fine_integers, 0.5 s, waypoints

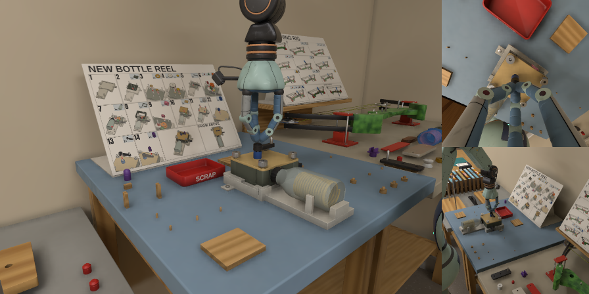R 391 200 113, 1 1 -100, 7 -100 -1, 0, tips 0 -7 147, 6 4 147, -6 4 147. Base. Camera -22 610 243, 77 -58 -26, -60 -80 -1
39121,19987,11322,-31339,-1136,-141,0,0,-742,14674,648,354,14744,-628,385,14726,0,0,0

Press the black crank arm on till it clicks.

39128,19996,10126,-31339,-1137,-144,0,0,-356,14490,6,-22,14384,13,17,14375,-2,2,0
